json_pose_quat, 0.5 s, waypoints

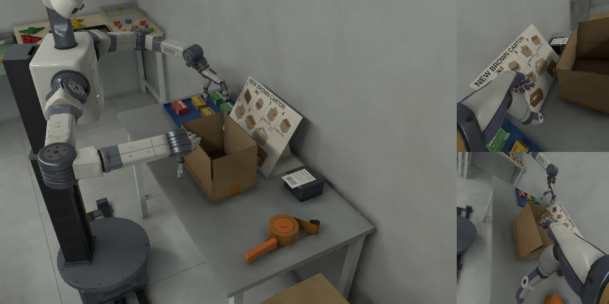R 430 -350 284, 3 17 -98, 21 96 17, 96, tips 15 -36 106, 21 130 107, 4 131 108, -13 130 104, -31 125 83. L 594 171 223, -3 -28 -96, -93 37 -8, 67, tips 15 -6 125, 21 -88 125, 4 -88 126, -12 -88 122, -28 -90 109. Base. Camera 428 -1485 1154, 11 80 -59, 99 -13 0
{"right": {"position": [0.430, -0.350, 0.284], "rotation": [0.006, 0.104, 0.991, 0.087], "gripper": 0.096, "thumb": [0.015, -0.036, 0.106], "index": [0.021, 0.130, 0.107], "middle": [0.004, 0.131, 0.108], "ring": [-0.013, 0.130, 0.104], "little": [-0.031, 0.125, 0.083]}, "left": {"position": [0.594, 0.171, 0.223], "rotation": [0.091, 0.551, -0.822, 0.109], "gripper": 0.067, "thumb": [0.015, -0.006, 0.125], "index": [0.021, -0.088, 0.125], "middle": [0.004, -0.088, 0.126], "ring": [-0.012, -0.088, 0.122], "little": [-0.028, -0.090, 0.109]}, "base": [0.000, 0.000, 0.000]}

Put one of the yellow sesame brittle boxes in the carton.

{"right": {"position": [0.430, -0.351, 0.283]}, "left": {"position": [0.585, 0.299, 0.136], "rotation": [0.075, 0.752, -0.654, 0.031], "little": [-0.028, -0.090, 0.108]}}
